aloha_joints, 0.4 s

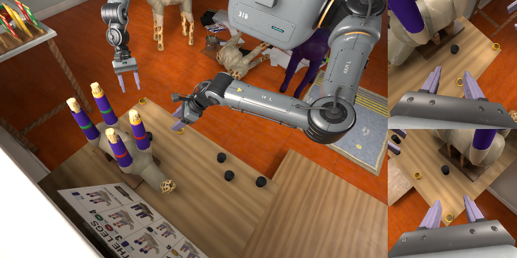R joints 74 86 -99 112 -37 9 -122, 433 -362 153, 32 47 -82, 83 -56 0, 53. L joints 73 19 -96 105 -47 -33 -74, 444 -96 150, 33 -46 -82, -81 -59 0, 53. Torso joints 385. Base. Camera 810 251 838, -46 -32 -83, -62 79 3
[1.268, 0.328, -1.679, 1.834, -0.827, -0.584, -1.296, 0.56, 1.290, 1.496, -1.731, 1.946, -0.650, 0.153, -2.137, 0.57, 0.385, 0.000, 0.000, 0.000]

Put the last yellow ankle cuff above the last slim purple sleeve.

[1.132, 0.257, -1.787, 1.789, -0.655, -0.755, -1.339, 0.56, 1.135, 1.489, -1.821, 1.890, -0.464, 0.175, -2.299, 0.57, 0.385, 0.000, 0.000, 0.000]
